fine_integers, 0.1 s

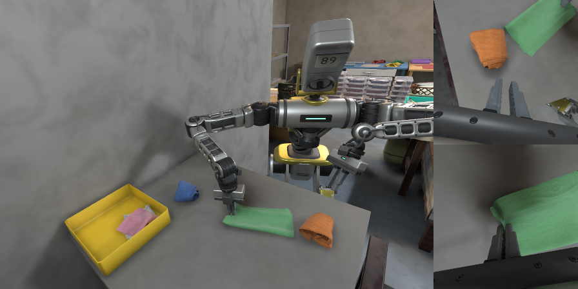R 378 -314 22, -2 5 -100, 6 100 5, 2. L 314 41 130, 28 -38 -88, -81 -59 0, 14. Base. Camera 982 -187 637, -86 -23 -45, -22 97 -8
37802,-31404,2184,-921,-31202,-837,249,31404,4098,13014,25436,-12902,6388,1380,0,0,0

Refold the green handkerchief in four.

37703,-32146,3086,-915,-31140,-1091,366,31408,4097,13004,25438,-12902,6389,1380,0,2,2
